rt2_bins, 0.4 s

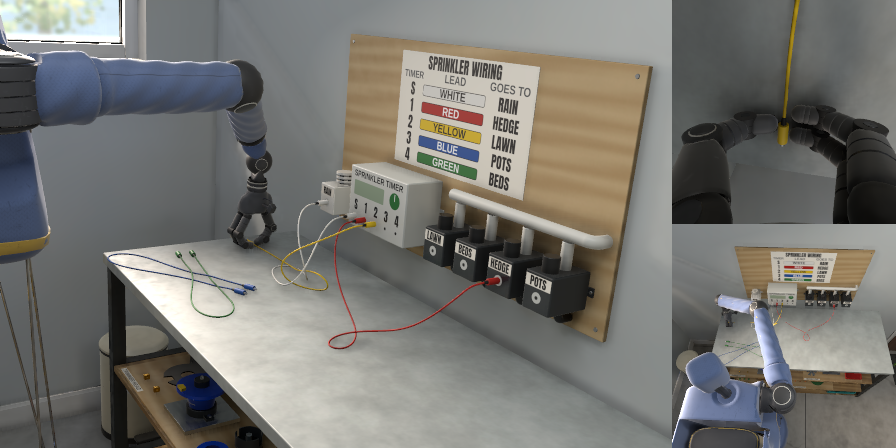R 846 292 883, -1 8 -100, -99 -15 0, 14, tips 0 -19 159, 15 18 159, -15 18 160. Base. Camera -160 -1661 1583, 53 80 -27, 84 -54 6

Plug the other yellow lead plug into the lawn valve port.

0 128 128 128 128 128 128 247 128 129 128 128 124 128 128 125 128 128 128 128
